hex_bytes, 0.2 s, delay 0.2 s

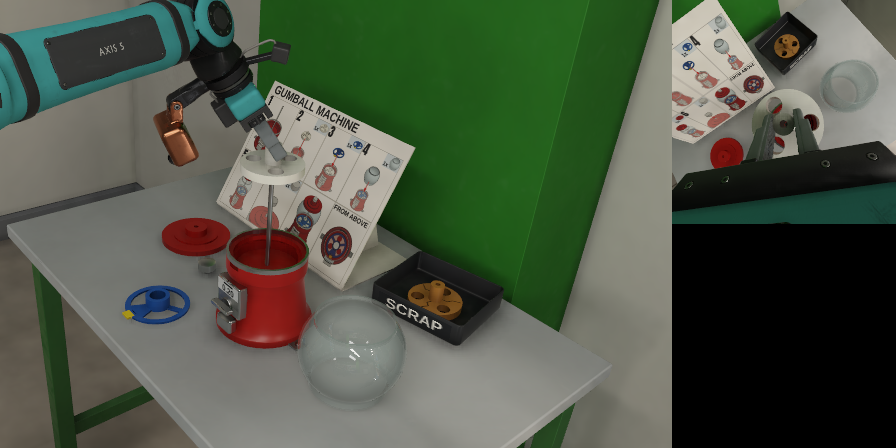R -53 449 1042, 51 84 18, 34 0 -94, 25. Camera 776, 5 48 87, 100 -9 0

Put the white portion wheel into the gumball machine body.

6ED7FF99C800800800FFF
